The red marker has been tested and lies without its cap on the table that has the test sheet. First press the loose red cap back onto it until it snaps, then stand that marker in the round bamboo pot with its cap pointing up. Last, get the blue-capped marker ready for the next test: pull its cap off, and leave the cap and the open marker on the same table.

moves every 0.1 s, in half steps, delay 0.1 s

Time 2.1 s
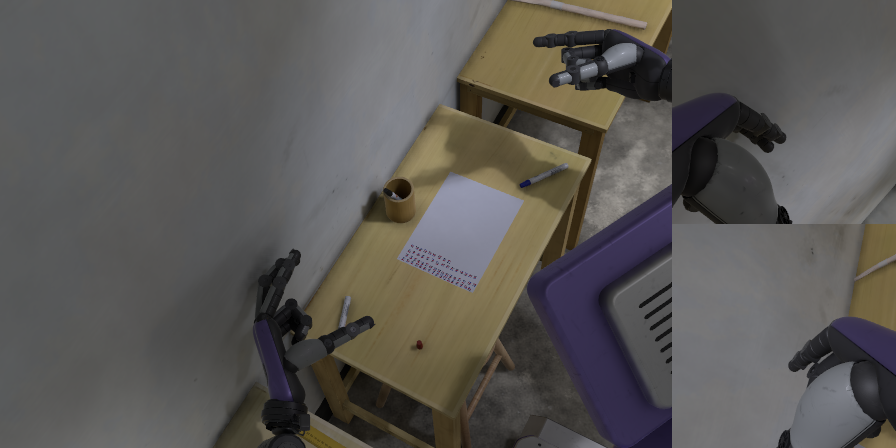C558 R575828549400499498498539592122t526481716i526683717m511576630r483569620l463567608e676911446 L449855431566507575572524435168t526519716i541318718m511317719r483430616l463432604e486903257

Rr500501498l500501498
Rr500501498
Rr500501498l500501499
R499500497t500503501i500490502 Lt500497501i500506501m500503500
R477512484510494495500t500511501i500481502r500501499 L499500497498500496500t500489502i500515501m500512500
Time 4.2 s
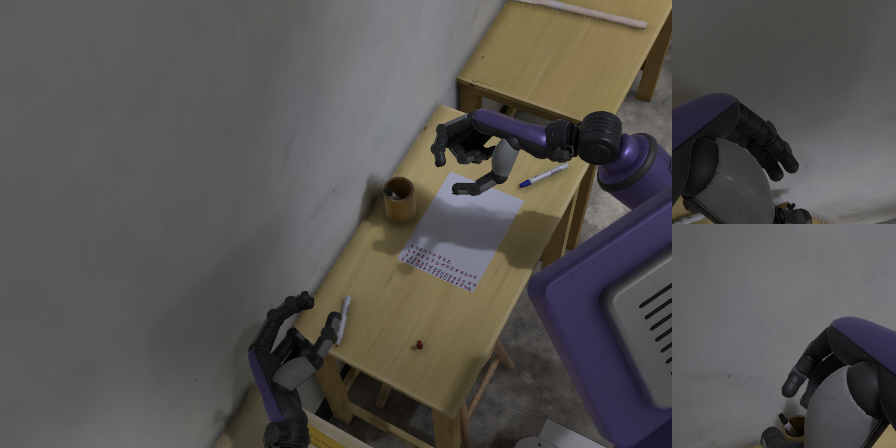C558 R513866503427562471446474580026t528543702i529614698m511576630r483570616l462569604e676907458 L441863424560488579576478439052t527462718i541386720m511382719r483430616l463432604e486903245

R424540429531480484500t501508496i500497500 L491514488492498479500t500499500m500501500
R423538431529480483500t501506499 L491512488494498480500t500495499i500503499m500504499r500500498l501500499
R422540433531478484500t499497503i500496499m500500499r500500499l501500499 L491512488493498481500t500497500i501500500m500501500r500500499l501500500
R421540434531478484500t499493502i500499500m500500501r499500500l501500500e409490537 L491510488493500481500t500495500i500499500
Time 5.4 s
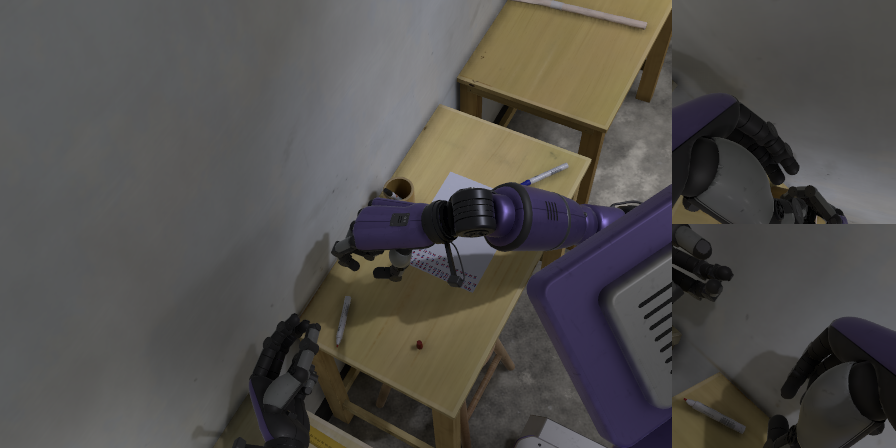C558 R464898463469595502407470522014t529554696i530611698m511576629r483570616l463569604e624899478 L434871417548477584560439449035t526449718i541387720m511387719r483429615l462431604e484901237

R452580470513490498500 L497506493497500489500
R471582486505494503500 L497506493497500489500
R485570498 L499504494497500489500
R494540501 L500500496497500493500
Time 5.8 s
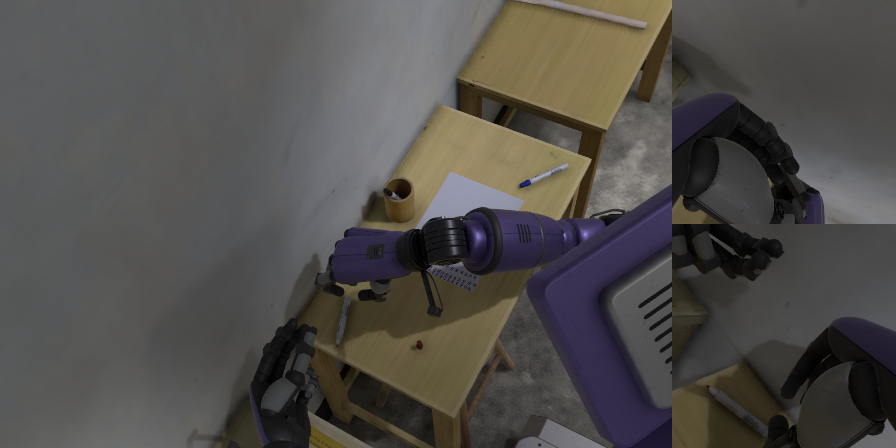C558 R454914458474596508404473513014t529554696i530611698m511576629r483570616l463569604e615899474 L433873416545474585554432451036t526449718i541387720m511387720r483429616l462431604e484900235

hold
L501498498
hold
R500500500
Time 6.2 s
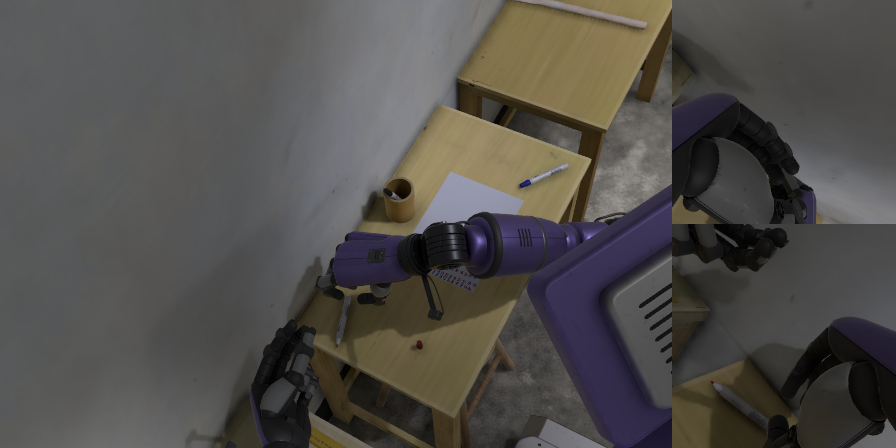C558 R454917458472596508405471513014t529554696i530611698m511576629r483570616l463569604e618901473 L433873416545474586553430451036t526449718i541387720m511387720r483429616l462431604e484900235

hold
L504496498
L504494498
hold
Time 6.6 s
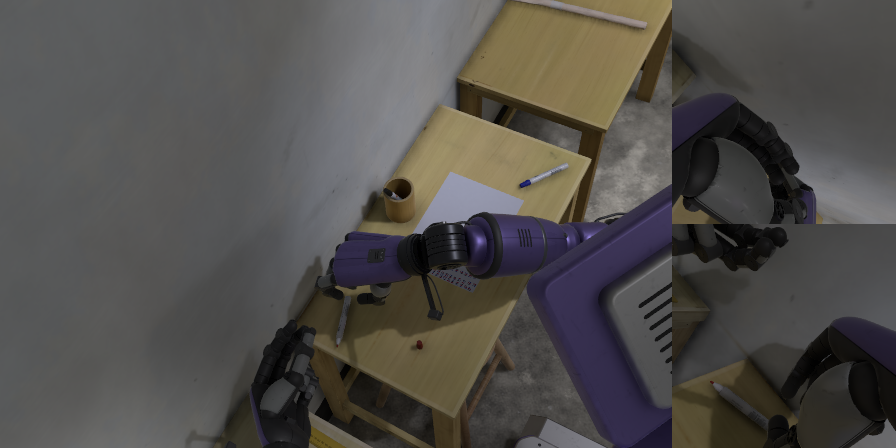C558 R454918458472596507405471513014t529554696i530611698m511576629r483570616l463569604e618901472 L433873415545474586553430451036t526449718i541387720m511387720r483429616l462431604e484900235

hold
L503498499
hold
R498500496503502495500
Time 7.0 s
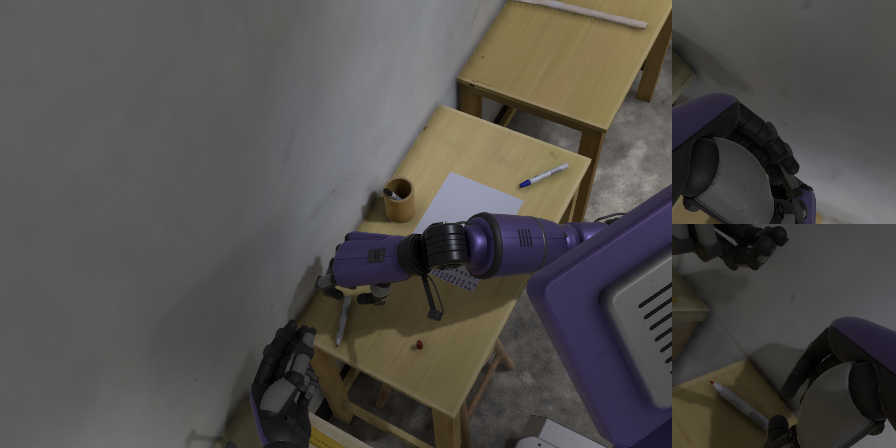C558 R454918458472596508405471513014t529554696i530611698m511576629r483570616l463569604e618901472 L433873415545474586553431451036t526449718i541387720m511387720r483429616l462431604e483900235

R493506493508504484500
R486510489514506473500
R481514486518508467500
R479516485520508463500
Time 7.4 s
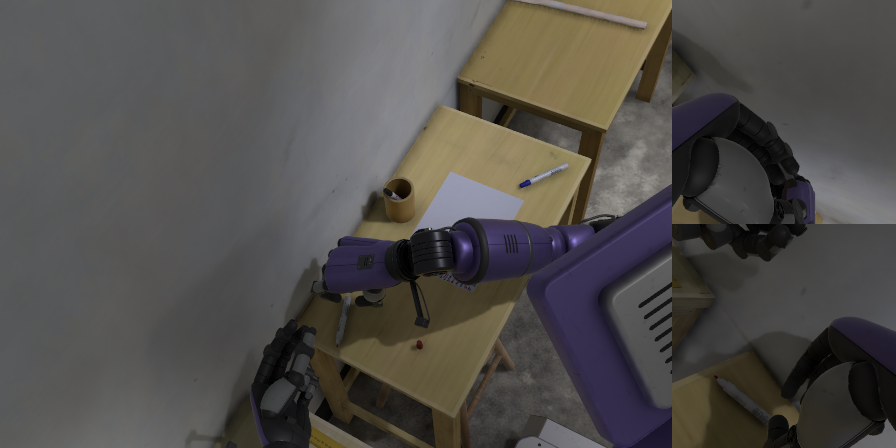C558 R452920457485598515403483515014t529554696i530611698m511576629r483570616l463569604e609899471 L433873415545474586553430451036t526449718i541387720m511387720r483429616l462431604e484900235

R477518484522508457500
R479522485522508462500
R485528486517506473500
R495534492508502486500
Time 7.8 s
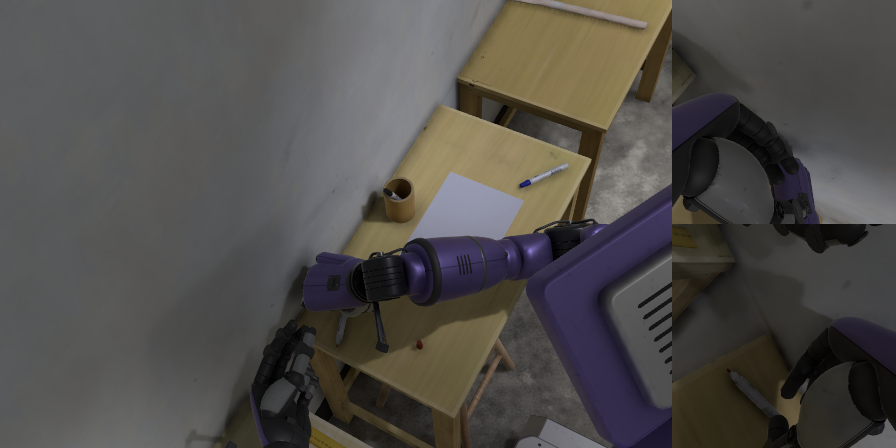C558 R449925456514595529403508521014t529554696i530611698m511576629r483570616l463569604e584891465 L433873415545474586553430451036t526449718i541387720m511387720r483429616l462431604e484900235

R499530497
R503520499501498503500
R503508499
hold
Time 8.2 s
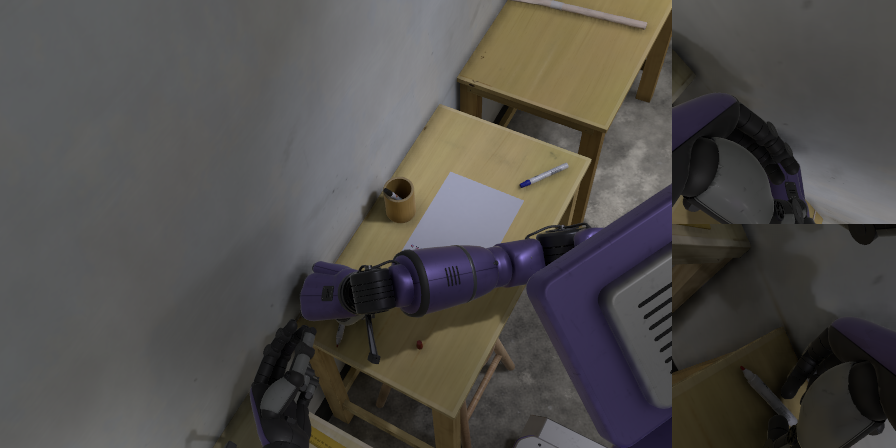C558 R449931455519593531403512522013t529554696i530611698m511576629r483570616l463569604e580890462 L433873416545474586553431451036t526449718i541387720m511387720r483429616l462431604e484900235

hold
Rt500502500i500496500
Rt500504500i500495500
Ri500495500
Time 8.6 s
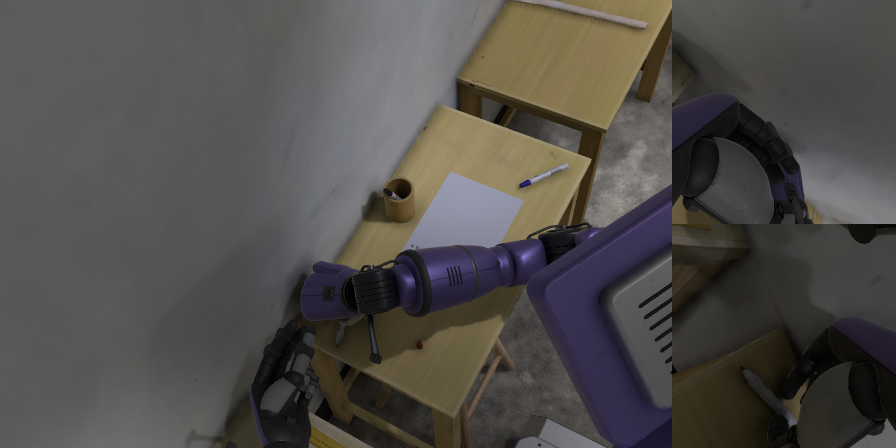C558 R449931455517593531403511521013t529554696i530610698m511576629r483570616l463569604e581891462 L433873415545474586553431451036t526449718i541387720m511387720r483429616l462431604e484900235

Rt500503500i500495500
Rt500502500i500495500
Rt500503500i500495500
Rt500503500i501495500m499500501r499500500
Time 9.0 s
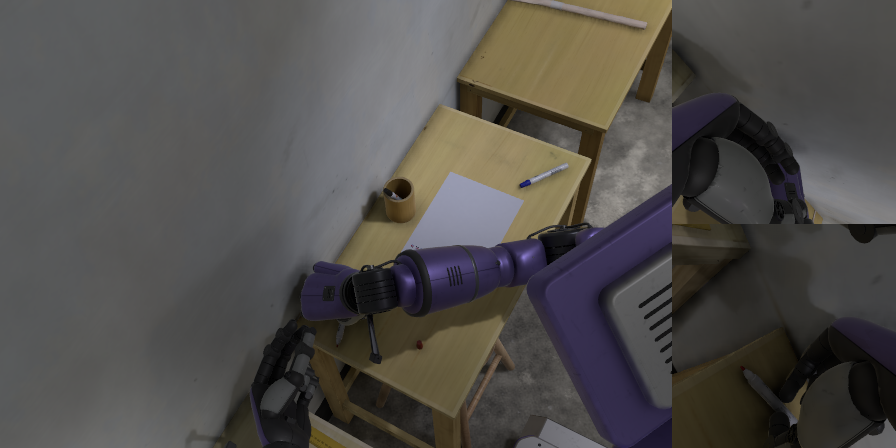C558 R449931455517593531403511521005t529559696i530603698m511576629r483570616l463569604e581891462 L433873415545474586553431451036t526449718i541387720m511387720r483429616l462431604e484900235

Rt500503500i501495500
Rt500503500i501495500
Rt500504500i501495500
Rt500504500i501495500m499500500
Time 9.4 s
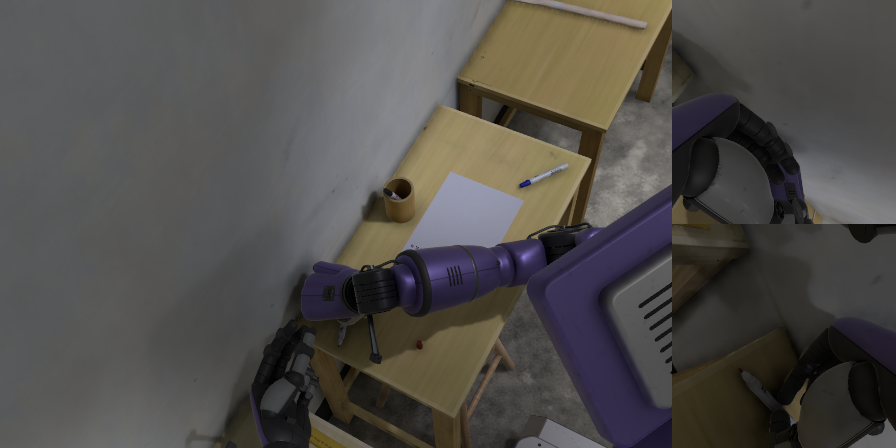C558 R449931455518593531403511521000t529562696i532599698m510576630r482570616l463569604e581891462 L433873415545474586553431451036t526449718i541387720m511387720r483429616l462431604e484900235

Rt500499500i500499500
Rt500501498i500498498m500500498r500500498l500500499
Rt501503498i500497498m501500495r500500495l501500496
Rm501499494r500500495l501501495
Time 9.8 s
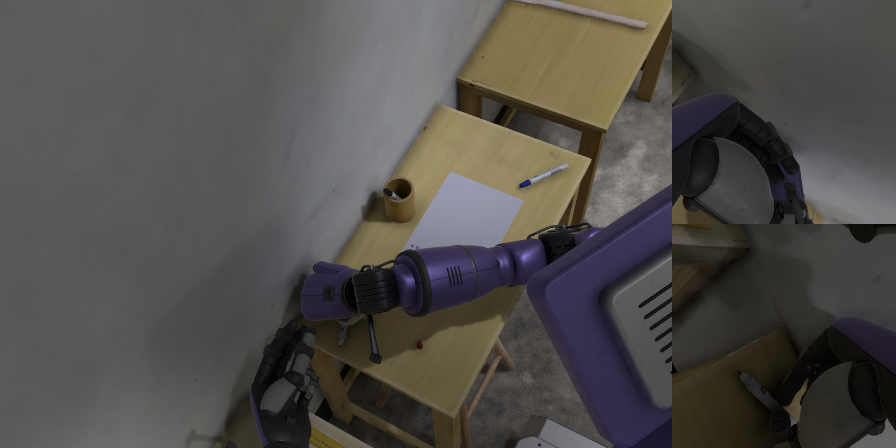C558 R449931455518593531403511521000t529563695i532596698m510576628r482570614l463569603e581891462 L433873415545474586553431451036t526449718i541387720m511387720r483429616l462431604e484900235

Rt501505499i500497499m501500494r500500495l501501496
R501498498i500496499m500500494r500501495l501501496
Rt501503499i500498499m500500494r500501495l501501496
Rm500501496r500501496l500501496
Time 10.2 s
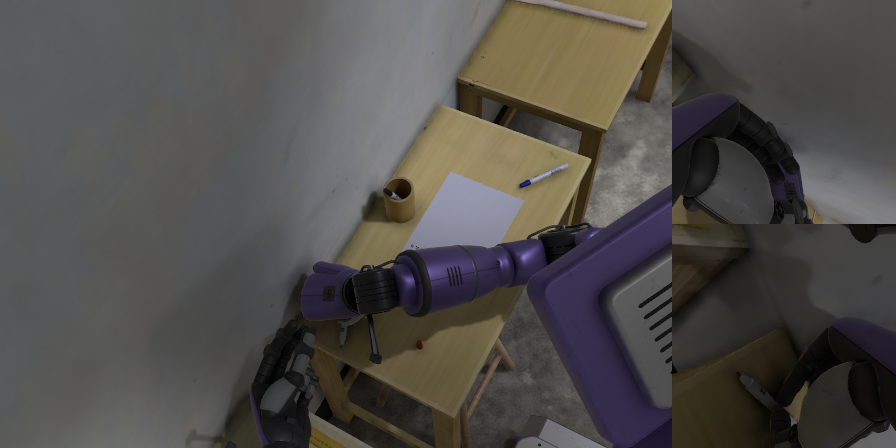C558 R449931455518593531403511521000t529563696i532596698m511576621r483570608l463570598e581891462 L433872415545474586553431451036t526449718i541387720m511387720r483429616l462431604e484900235

R504500498r500502497
R513498494489502503500l500500499e506500506
R525498490476504504500r499502500l501500501e522502521
R535498489470504507500i500497499l501500500e537510523
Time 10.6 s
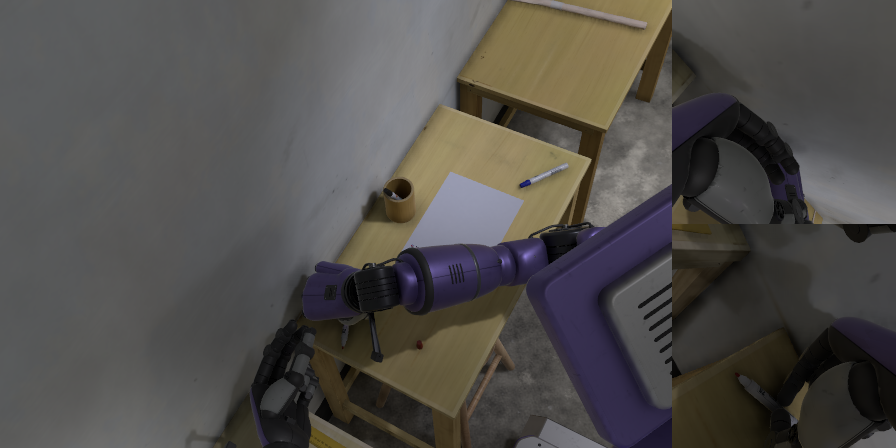C558 R451931454517595526403511521000t529563696i532596698m511577617r483572604l462571594e582891463 L433873415545474585553431451036t526449718i541387720m511387720r483429616l462431604e484900235

R537500486467504508500t500504499i500496499m500501499r500501499l501500499
R537500485468504506500m500501497r500501497l501501498
R533502488469504504500t501505499i501495498m500501496r500501496l500501497
R523504493480502502500t501505498m500501496r499501496l500501497
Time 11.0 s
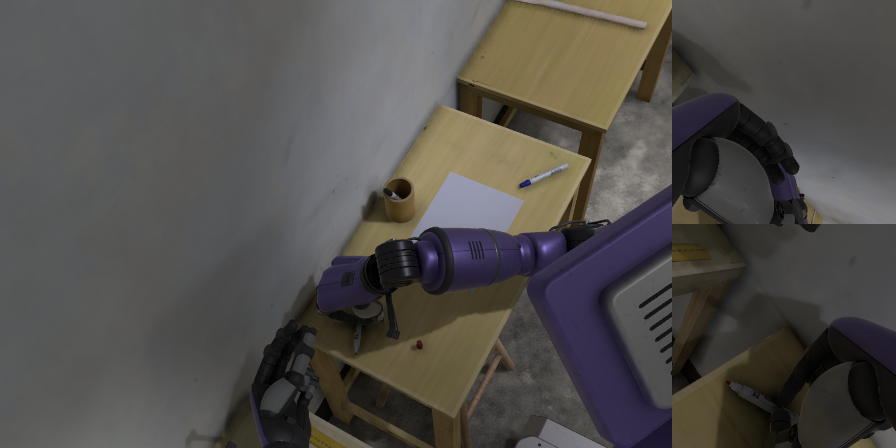C558 R457931450511599504403510521000t528564696i531597699m511578615r483573602l462572593e593895466 L433873415545474585553431451036t526449718i541387720m511387720r483429616l462431604e484900235

Rm500501497r499502497l500501497
R502504497t502506498i501494497m500501497r499502497
hold
hold
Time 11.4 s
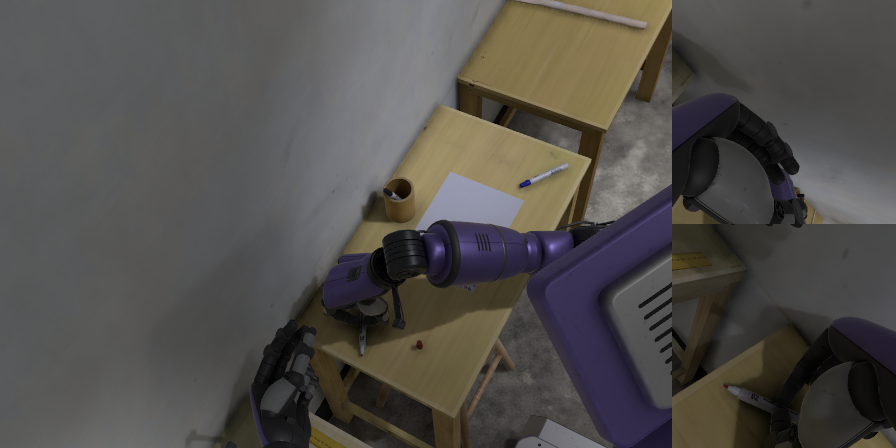C558 R459932449511599497403511521000t528564696i532596698m511579610r482575598l461573589e597897466 L433872415545474586553431451036t526449718i541387720m511387720r483429616l462431604e484900235

hold
R499480502 L508498510501500498500
R496456510499502502500 L514498523502502497500
R499428528495510504500 L521496542503504495500
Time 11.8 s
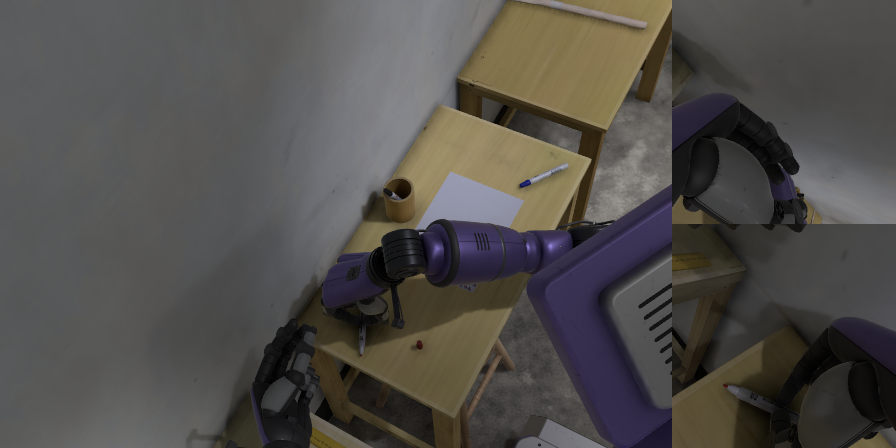C558 R459929449511599497403511521000t529564696i532596698m511579610r482575598l461573589e596897467 L434873417545474585552430451036t526449718i541387720m511387720r483429616l462431604e484900235

R508416545489520507500 L525494551504504493500
R517422567481532512500t501505498r500501499 L531496560503502492500
R528438581475542513500t501506498 L535498564503502492500
R535448588473548514500 L538498568501502494500
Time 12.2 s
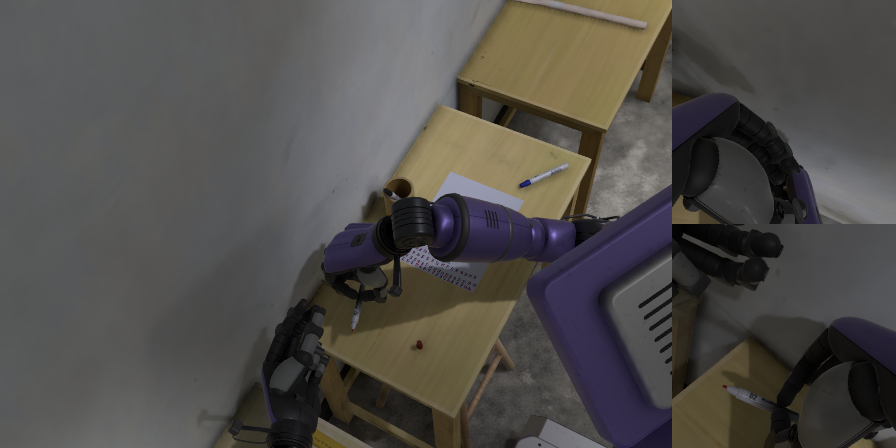C558 R460915457503599489406507534000t529564696i532596698m511579610r482575598l461573589e597896469 L438872426547469583547430447036t526449718i541387720m511387720r483429616l462431604e484902245

R535452583474548515500 L536498567501502494500
R537452577474548515500 L539500566
R539452569475548513500 L543506567498500496500
R544454562476548511500 L545508568498498499500
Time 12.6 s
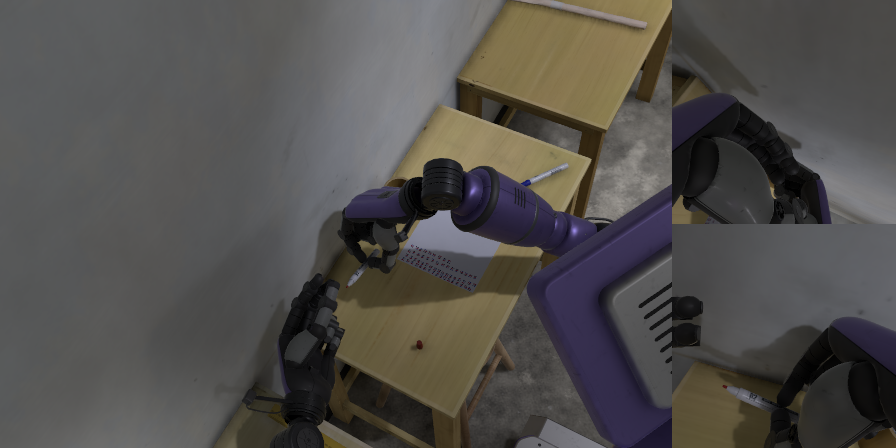C558 R467902476480593468426507567000t529564696i532596698m511579610r482575598l461573589e606901467 L447872443548465581543429444036t526449718i541387720m511387720r483429616l462431604e486904258

R546456555478548512500 L545510568497496501500
R548456548478548512500 L547512569495494504500e490488550
R549456542479548511500e504514474 L551512569494494506500e470476540
R551458536479546511500e514504500 L551512569493494507500e461470540
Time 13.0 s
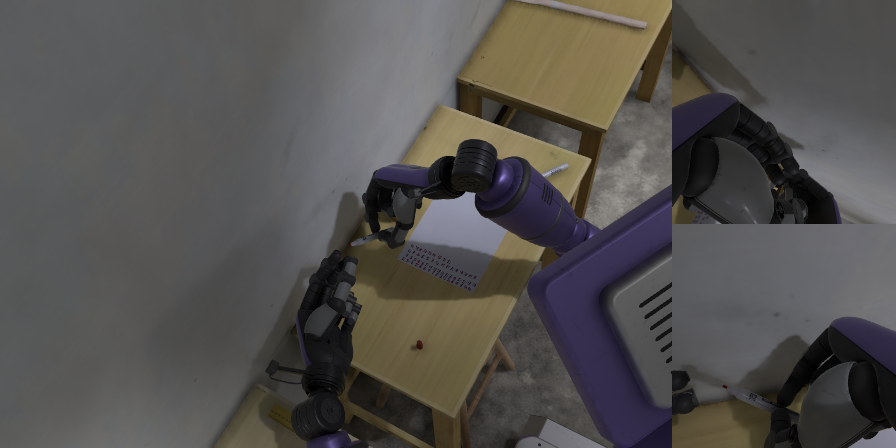C558 R475892487457582463453514587000t529564696i532596698m511579610r482575598l461573589e612907459 L457874458547466581544430444036t526449718i541387720m511387720r483429616l462431604e488904269

R551462532479544511500e514502504 L552512568491494506500e482482552
R547464527482540510500e499504490 L552504568491494506500e510494567
R541468521483534508500e499500497 L551498569493494507500e527498578
R534472517484530507500e504494517 L547488569493494507500e529496582
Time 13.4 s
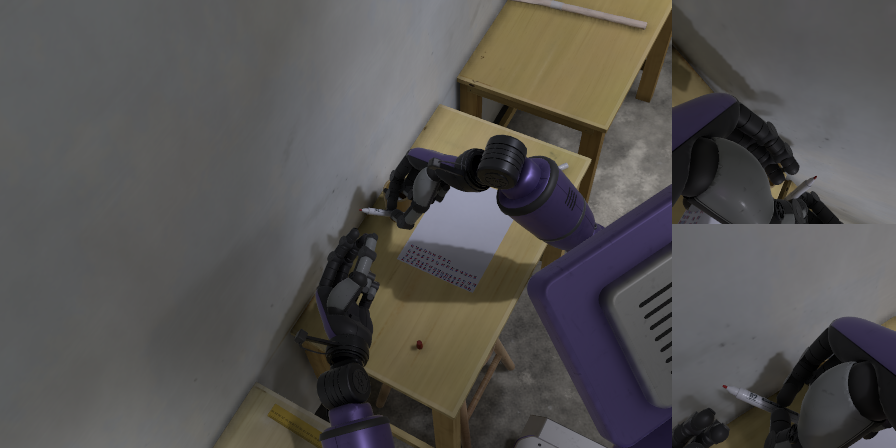C558 R484883494438572469481525595000t529564696i532596698m511579610r482575598l461573589e617910456 L467877474546470583549430448036t526449718i541387720m511387720r483429616l462431604e486902278

R529476518487524506500e498494515 L541484566e527494578
R517486511492514502500 L527486540496496502500e516492554
R505494503 L509494512
hold
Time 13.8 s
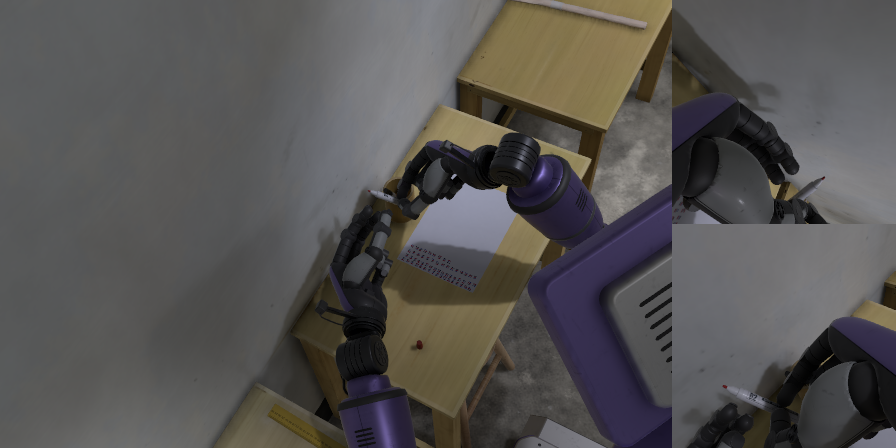C558 R488879498430566473494532595000t529564696i532596698m511579610r482575598l461573589e619910455 L474875485546473585552431450036t526449718i541387720m511387720r483429616l462431604e492902291

Rt501505498
Rt500503499i500496499m500499501r500500501l501500501
Ri500497499m500499504r500499503l502499503
R503496499m500498506r500498505l502498504
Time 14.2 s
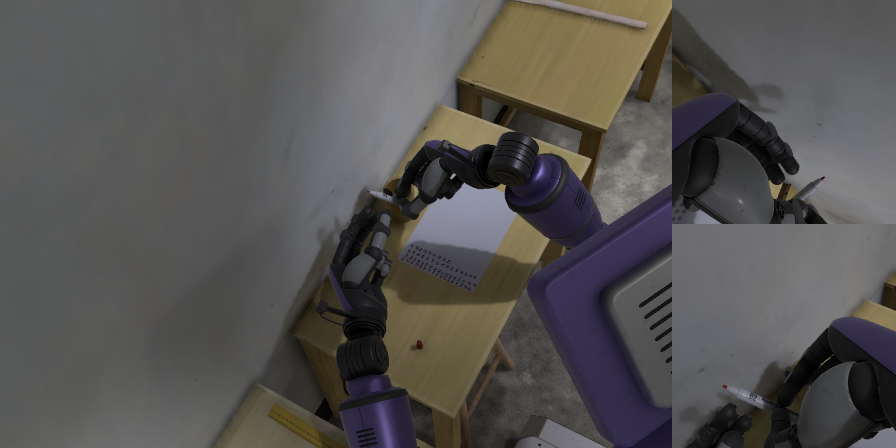C558 R488879498431567473494532595000t529564696i531596699m512579610r482575598l461573589e619910456 L474875485545474585553431451036t526449718i541387720m511387720r483429616l462431604e493902291

R504494498m500499506r500498504l501498504
Rr500499503
hold
hold
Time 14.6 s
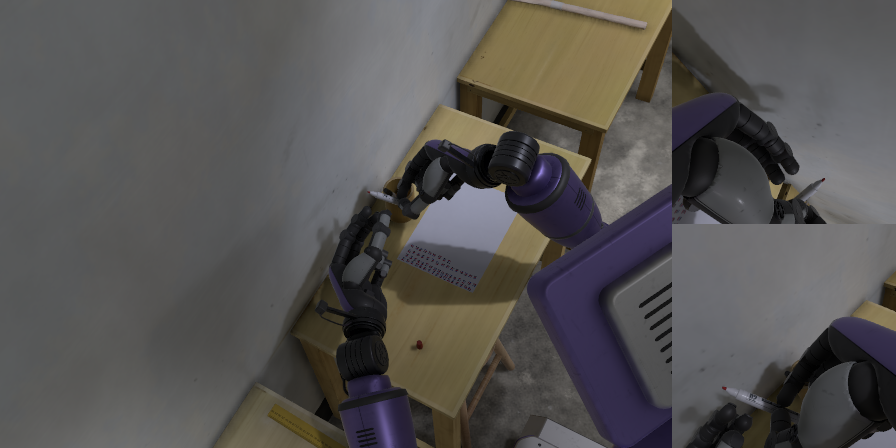C558 R488878497431567473494532595000t529564696i531596699m512577617r483573604l462571594e619910456 L474875485545474585553431451036t526449718i541387720m511387720r483429616l462431604e493902292

hold
L515500510503492488500
Rm500500502r500500501l501500501 L527502521507486478500
R503498499 L537500532507484478500e568518542
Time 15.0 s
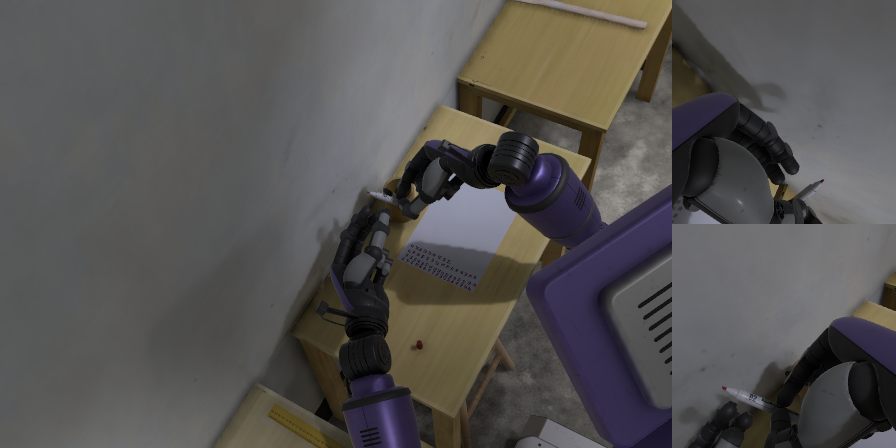C558 R488879497431567473494532595000t529564696i531596699m512577617r483573604l462571595e619909456 L475875486541471586551428452036t526449718i541387720m511387720r483429616l462431604e496903292

Ri501496498 L529492537506486483500e541504544
Ri501497498 L522488533e511490540
L517490525500498496500e488482530
L509490512e481484519
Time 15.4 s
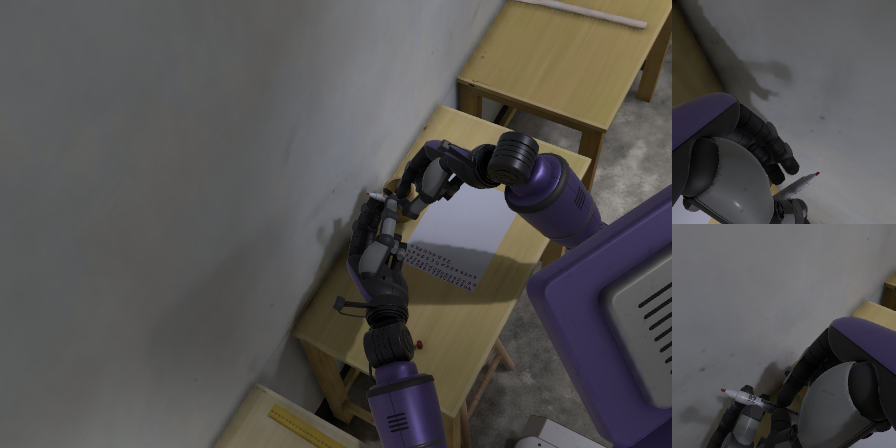C558 R488879497431567473494532595000t529564696i532596699m512577619r483573605l462570595e618910456 L479874494531464588547426452036t526449718i541387720m511387720r483429616l462431604e507906299

L505496503e483488513
Le483490508
hold
hold
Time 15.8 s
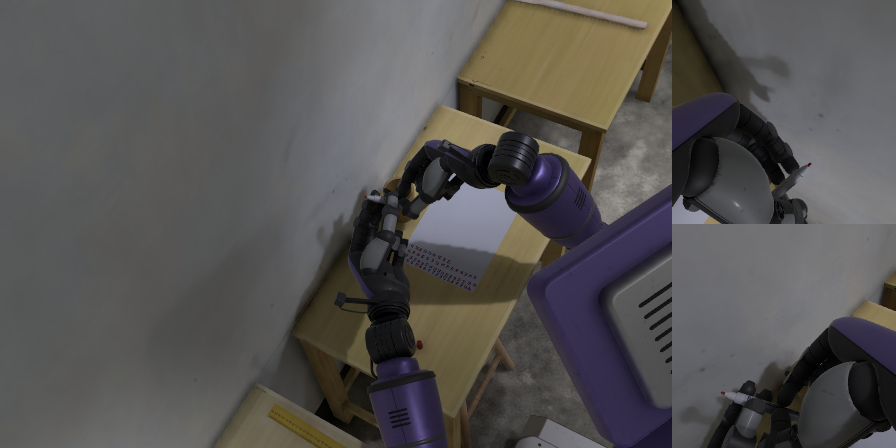C558 R488879497431567473494532595000t529564696i532596698m512577619r483573605l462570595e618910456 L479873495531464588546425453036t526449718i541387720m511387720r483429616l462431604e507905301

hold
Lt500495500i500506500m500506500
hold
Lt500496500i500507499m500506499
Lt500496500i500506499m500506499
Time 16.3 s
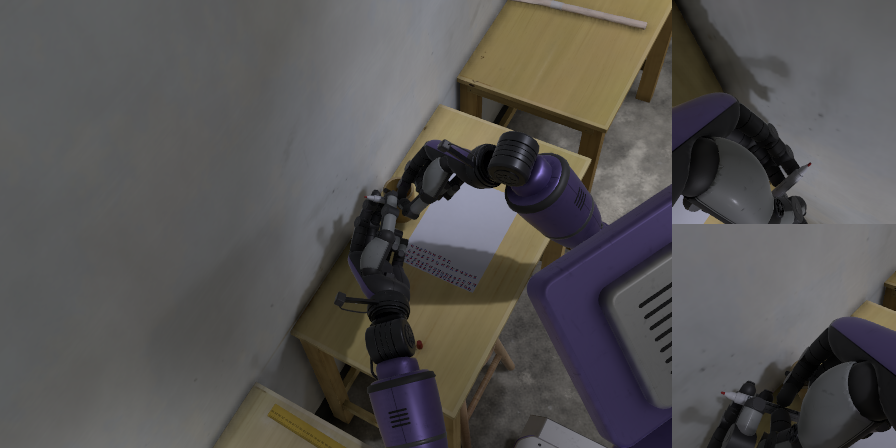C558 R488879497431567473494532595000t529564696i532596698m512577619r483573605l462570595e618910456 L479873495531464588546425453026t526445718i541392720m511392720r483429616l462431604e507905301

Li500505500m500505500
Lt500496500i500504500m500504500
Lt500496500i500498500m500499500
Lt500496500m500498500
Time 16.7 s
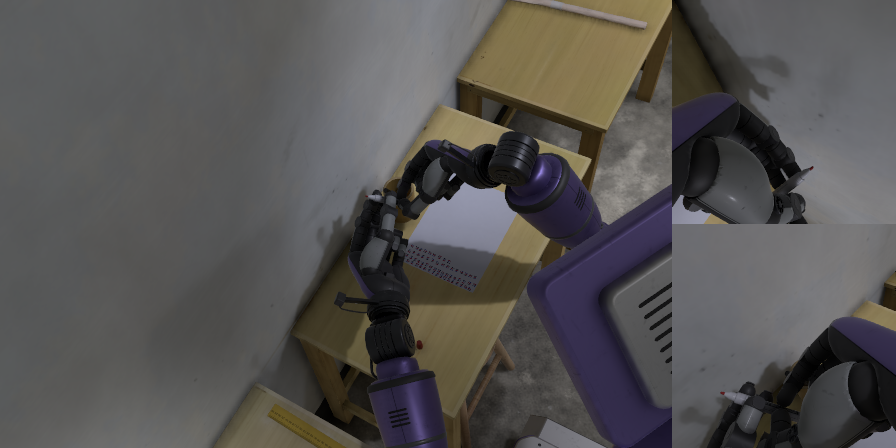C558 R488878497431567473494532595000t528564696i532596698m512577619r483573605l462570595e618910456 L479873495531464588546425453018t527441718i541397720m511397720r483429616l462431604e507905301

Rm499500499 Lt500496500
Lt500496500
Lt499496500
Rm500500501 Lt499496500
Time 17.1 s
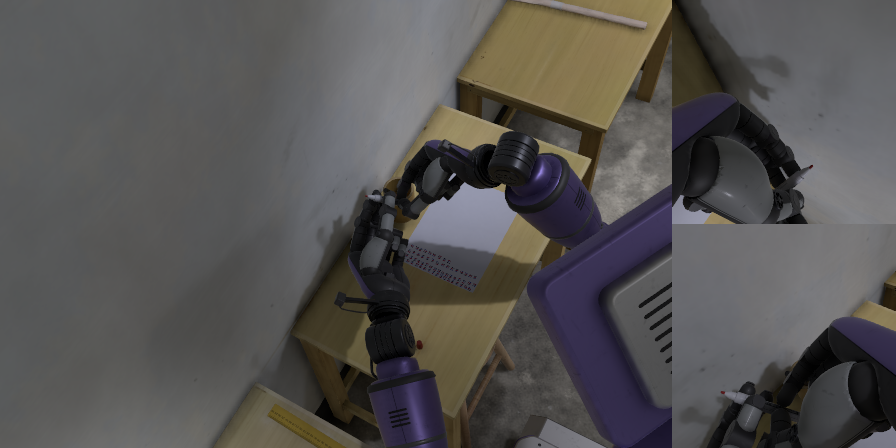C558 R488879497431567473494532595000t529564696i532596698m511577618r483573605l462570595e618910456 L479873495531464588546425453014t527435718i541395719m511395720r483429616l462431604e507905301

Lt500496500
Lt500501500m500501500
Lt501493498i500505499m500505498r500500498l501500498
Lt502484494i499509497m499510496r500500495l501499496
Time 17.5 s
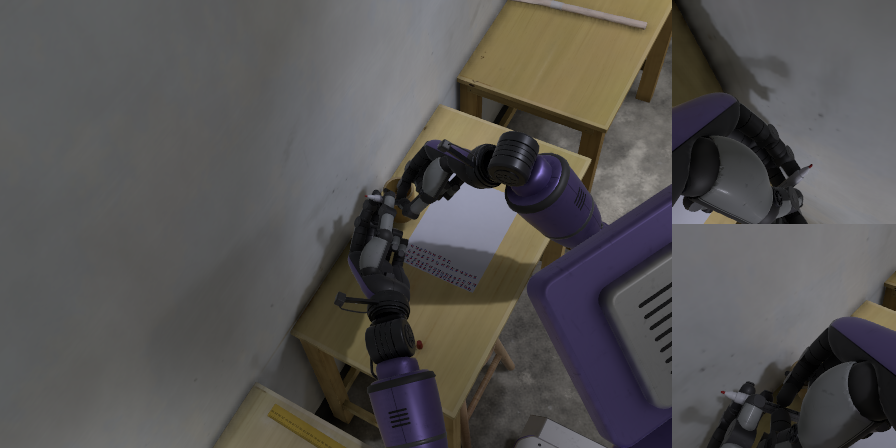C558 R488879497431567473494532595000t529564696i532596698m511577619r483573605l462570595e618910456 L479873495531464588546425453012t526433718i541394719m511395720r483429615l462431604e507905301

Lt502477491i498511496m499512494r500500495l501499496
Lt502478492m499511495r500500495l501499496
Lr500500495l501499496
Lr500499495l501499496
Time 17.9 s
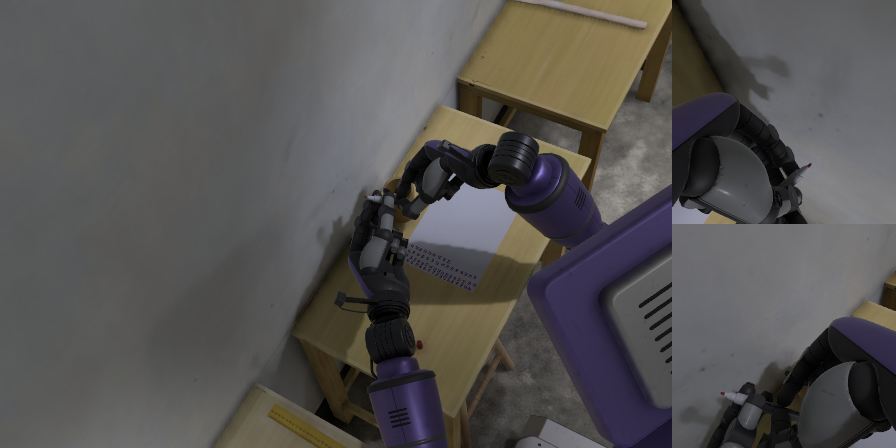C558 R488879497431567473494532595000t529564696i532596698m511577619r483573605l462570595e618910456 L479873495531464588546425453007t526431717i541397718m511397719r483429609l463430598e507905301

Lr500499495l500499496
Lr499499495l500499496
Lr499499495l500499496
Rt501502499i500499499
